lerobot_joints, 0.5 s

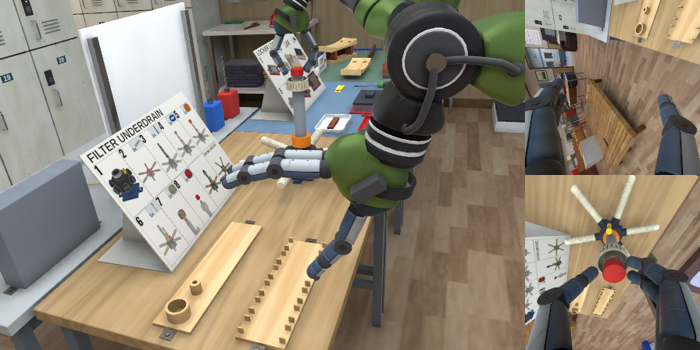R joints 46 12 102 36 -96 129, 449 -503 309, -5 7 -100, -96 -29 3, 40, tips 0 -29 145, 12 27 146, -12 28 147. L joints 1 -40 141 0 -84 -1, 356 223 316, 83 1 -56, -56 0 -83, 126, tips 0 75 145, 12 -74 147, -12 -74 147. Torso joints 824. Base. Camera 257 630 590, 24 -86 -45, -97 -22 -10
{"right_j1.pos": 45.5, "right_j2.pos": 12.5, "right_j3.pos": 101.8, "right_j4.pos": 35.8, "right_j5.pos": -96.4, "right_j6.pos": 129.0, "right_grip.pos": 32, "right_thumb_x.pos": 0.0, "right_thumb_y.pos": -29.2, "right_thumb_z.pos": 145.5, "right_index_x.pos": 11.5, "right_index_y.pos": 27.5, "right_index_z.pos": 146.3, "right_middle_x.pos": -11.5, "right_middle_y.pos": 28.2, "right_middle_z.pos": 146.7, "left_j1.pos": 1.0, "left_j2.pos": -40.4, "left_j3.pos": 140.6, "left_j4.pos": 0.0, "left_j5.pos": -84.1, "left_j6.pos": -0.7, "left_grip.pos": 100, "left_thumb_x.pos": 0.0, "left_thumb_y.pos": 75.2, "left_thumb_z.pos": 145.4, "left_index_x.pos": 11.5, "left_index_y.pos": -74.0, "left_index_z.pos": 146.6, "left_middle_x.pos": -11.5, "left_middle_y.pos": -74.0, "left_middle_z.pos": 146.6, "t1.pos": 824.0, "forward.pos": 0.0, "left.pos": 0.0, "turn_left.pos": 0.0}

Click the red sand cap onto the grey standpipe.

{"right_j1.pos": 45.8, "right_j2.pos": 12.5, "right_j3.pos": 106.2, "right_j4.pos": 35.9, "right_j5.pos": -99.1, "right_j6.pos": 130.8, "right_grip.pos": 63, "right_thumb_x.pos": 0.0, "right_thumb_y.pos": -48.9, "right_thumb_z.pos": 145.5, "right_index_x.pos": 11.5, "right_index_y.pos": 47.9, "right_index_z.pos": 146.3, "right_middle_x.pos": -11.5, "right_middle_y.pos": 47.9, "right_middle_z.pos": 146.7, "left_j1.pos": 1.0, "left_j2.pos": -40.4, "left_j3.pos": 140.6, "left_j4.pos": 0.1, "left_j5.pos": -84.1, "left_j6.pos": -0.7, "left_grip.pos": 100, "left_thumb_x.pos": 0.0, "left_thumb_y.pos": 75.2, "left_thumb_z.pos": 145.4, "left_index_x.pos": 11.5, "left_index_y.pos": -74.1, "left_index_z.pos": 146.5, "left_middle_x.pos": -11.5, "left_middle_y.pos": -74.1, "left_middle_z.pos": 146.5, "t1.pos": 823.9, "forward.pos": 0.0, "left.pos": 0.0, "turn_left.pos": 0.0}
